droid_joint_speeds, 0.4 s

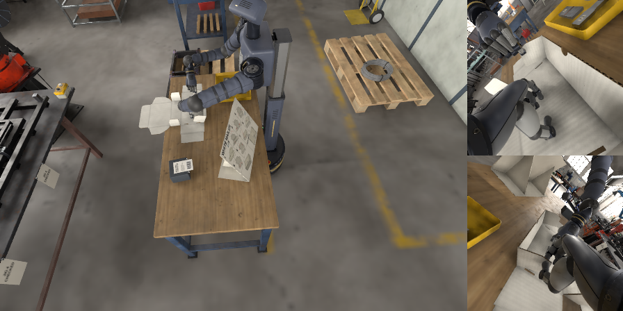R joints 25 31 -31 97 79 -80 -62, 451 -105 65, -1 15 -99, -7 99 15, 0, tips 18 40 105, 19 54 108, 7 45 63, -10 43 56, -22 41 51. L joints 84 22 -129 82 -38 23 104, 483 38 -1, 1 -1 -100, 5 100 -1, 24, tips 17 -20 106, 16 -73 107, 6 -44 74, -10 -40 66, -22 -39 60. Torso joints 742. Base. Camera 185 1219 1280, 2 -53 -85, -100 6 -6

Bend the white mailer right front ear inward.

[-0.03, 0.05, -0.01, 0.15, -0.05, -0.01, 0.12, 1.00, -0.002, -0.005, 0.000, 0.000, 0.005, 0.000, 0.000, 0.000, 0.000, 0.000, 0.000, 0.000, 0.000, 0.000, 0.000, 0.00, 0.00, 0.00, 0.01, 0.00, -0.01, 0.00, 0.70, 0.000, 0.003, 0.001, 0.000, 0.000, 0.000, 0.000, 0.000, 0.000, 0.000, 0.000, 0.000, 0.000, 0.000, 0.000, 0.000, 0.000, 0.000, 0.000]
